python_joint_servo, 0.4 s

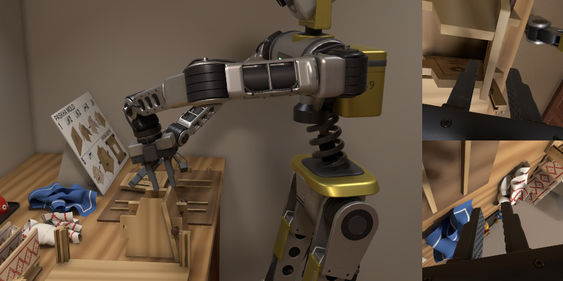R joints 30 62 -67 98 42 -6 56, 486 -230 841, 68 50 -53, -19 82 53, 21. L joints 89 8 -108 75 106 -81 140, 418 13 919, -26 7 -96, -93 24 27, 34. Torso joints 469. Base. Camera 524 1278 1388, -17 -95 -27, -98 17 0
right.servo_j([0.528, 1.082, -1.176, 1.709, 0.741, -0.102, 0.973])
right.gripper.move(0.021)
left.servo_j([1.549, 0.134, -1.893, 1.315, 1.849, -1.422, 2.444])
left.gripper.move(0.034)
torso.move(0.469)
base.move(0.000, 0.000, 0.000)

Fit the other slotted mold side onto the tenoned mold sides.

right.servo_j([0.391, 1.087, -0.908, 1.838, 0.619, -0.536, 1.141])
right.gripper.move(0.025)
